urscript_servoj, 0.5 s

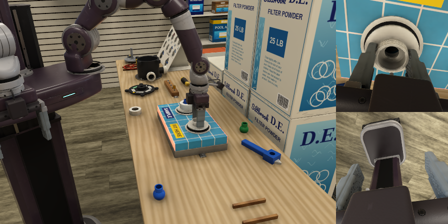R joints -13 6 16 128 0 30 13, 326 -125 1081, 0 0 -100, 0 -100 0, 94. L joints 44 40 31 86 0 23 -168, 352 466 911, 0 -1 -100, -83 56 0, 46. Torso joints 807. Base. Camera 926 -247 1399, -65 62 -44, 70 71 -3
servoj([-0.2295, 0.1072, 0.2751, 2.2413, -0.0014, 0.5189, 0.2307]) # right
rq_move(0) # right
servoj([0.7596, 0.7020, 0.5337, 1.5019, 0.0022, 0.4087, -2.9258]) # left
rq_move(130) # left
set_torso([0.807])
set_base([0.000, 0.000, 0.0000])

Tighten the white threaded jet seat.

servoj([-0.2311, 0.1080, 0.2751, 2.2406, -0.0021, 0.5189, 0.2328]) # right
servoj([0.7594, 0.7031, 0.5319, 1.4999, 0.0030, 0.4132, -2.9283]) # left
rq_move(92) # left
set_base([0.000, 0.000, -0.0006])
